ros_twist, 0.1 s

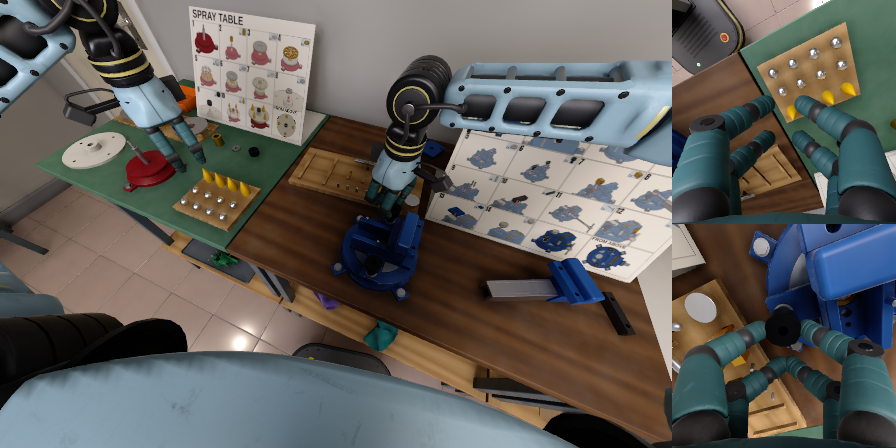R 434 -33 92, 0 0 -100, -85 52 0, 23, tips 18 -20 130, 19 19 131, -19 7 129, -19 -3 128. L 399 350 181, 0 0 -100, 62 79 0, 16, tips 19 17 131, 19 -16 131, -19 -16 131, -19 16 131. Base. Camera 123 15 457, 55 10 -83, 19 -98 0

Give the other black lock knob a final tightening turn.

right_twist: {linear: {x: 0.005, y: -0.007, z: 0.000}, angular: {x: 0.00, y: 0.02, z: -0.38}}
right_gripper: {position: 0.008}
right_thumb: {thumb_x: 0.000, thumb_y: 0.000, thumb_z: 0.000}
right_index: {index_x: 0.000, index_y: 0.000, index_z: 0.000}
right_middle: {middle_x: 0.000, middle_y: 0.000, middle_z: 0.000}
right_ring: {ring_x: 0.000, ring_y: 0.000, ring_z: 0.000}
left_twist: {linear: {x: 0.000, y: 0.000, z: 0.000}, angular: {x: 0.00, y: 0.00, z: 0.00}}
left_gripper: {position: 0.016}
left_thumb: {thumb_x: 0.000, thumb_y: 0.000, thumb_z: 0.000}
left_index: {index_x: 0.000, index_y: 0.000, index_z: 0.000}
left_middle: {middle_x: 0.000, middle_y: 0.000, middle_z: 0.000}
left_ring: {ring_x: 0.000, ring_y: 0.000, ring_z: 0.000}
cmd_vel: {linear: {x: 0.000, y: 0.000}, angular: {z: 0.00}}
